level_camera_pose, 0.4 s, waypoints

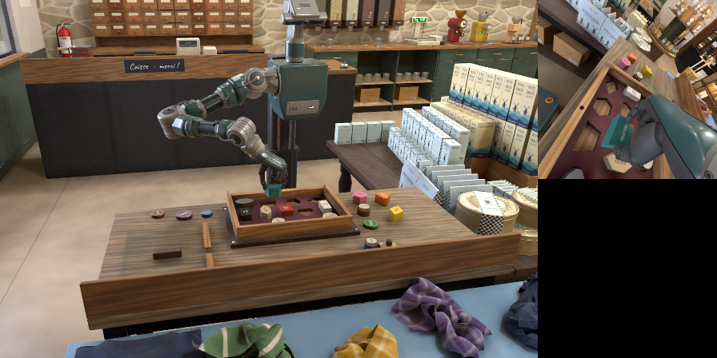R 20 592 1294, 0 100 -1, 100 0 7, 27, tips 15 17 124, 16 73 125, 6 45 63, -10 43 56, -22 42 51. Base. Camera 699, 0 40 92, 100 -1 0
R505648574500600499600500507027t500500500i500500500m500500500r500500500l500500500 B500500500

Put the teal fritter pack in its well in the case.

R501657582500600501598500521011t503526494i502475493m500500501l501500500
